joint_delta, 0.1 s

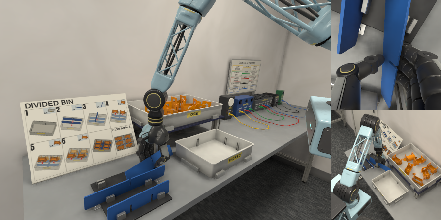R joints -14 51 4 109 -10 20 25, 642 189 24, 0 0 -100, 100 4 0, 5, tips 0 -14 173, 30 14 176, 0 14 176, -30 14 177. Torso joints 603. Camera 232 717 454, 54 -79 -28, -82 -58 4

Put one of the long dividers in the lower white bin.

R496494498510501485505502t500499500i500501500m500502500r500501500
